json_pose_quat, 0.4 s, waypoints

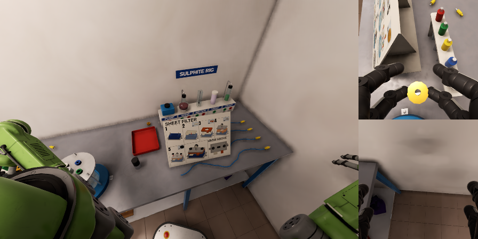R 425 -611 1120, 33 -47 -82, -82 -57 0, 126, tips 18 -74 147, 18 74 147, -18 74 147, -18 -74 147. L 194 769 1063, -23 56 -80, 93 37 0, 37, tips 18 27 147, 18 -27 147, -18 -20 147, -18 19 147. Base. Camera 112 18 1588, 69 15 -70, 21 -98 0
{"right": {"position": [0.425, -0.611, 1.120], "rotation": [0.139, 0.846, -0.441, 0.266], "gripper": 0.126, "thumb": [0.018, -0.074, 0.147], "index": [0.018, 0.074, 0.147], "middle": [-0.018, 0.074, 0.147], "ring": [-0.018, -0.074, 0.147]}, "left": {"position": [0.194, 0.769, 1.063], "rotation": [0.264, -0.531, -0.786, -0.177], "gripper": 0.037, "thumb": [0.018, 0.027, 0.147], "index": [0.018, -0.027, 0.147], "middle": [-0.018, -0.020, 0.147], "ring": [-0.018, 0.019, 0.147]}, "base": [0.000, 0.000, 0.000]}

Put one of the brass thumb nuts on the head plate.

{"right": {"rotation": [0.138, 0.846, -0.441, 0.267]}, "left": {"position": [0.210, 0.758, 1.065], "rotation": [0.256, -0.564, -0.762, -0.187], "gripper": 0.038, "middle": [-0.018, -0.003, 0.141], "ring": [-0.018, 0.003, 0.141]}}
